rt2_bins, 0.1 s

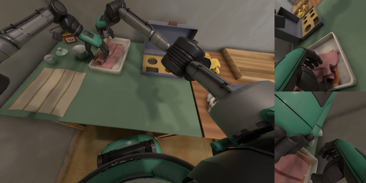R 783 -10 91, 44 -19 -88, 54 84 9, 50, tips 15 14 125, 21 79 126, 4 79 125, -12 79 122, -27 82 110. L 644 59 53, 8 1 -100, 22 98 2, 51, tips 15 -14 125, 21 -79 126, 4 -80 125, -13 -80 122, -28 -82 109. Base. Head -15 47. Camera 175 -21 420, 47 -18 -87, -25 -97 6

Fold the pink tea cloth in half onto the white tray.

0 126 127 133 128 130 129 121 128 128 128 128 128 128 128 128 128 128 128 128 128 128 128 128 128 131 138 129 124 121 128 128 128 128 128 128 128 128 128 128 128 128 128 128 128 128 128 128 128 128
